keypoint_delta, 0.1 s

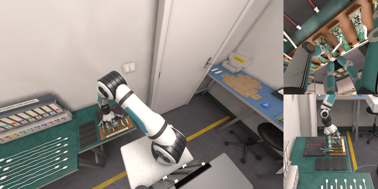R -267 877 359, 14 94 -32, 38 -35 -86, 31, tips 0 -24 147, 113 -37 129, 14 20 147, -14 19 147, -113 -36 129. Base. Camera 1731, 0 77 63, 100 0 0

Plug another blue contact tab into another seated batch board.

R500500500498502505501499497t500500500i500500500m500500500r500500500l500500500 B500500500
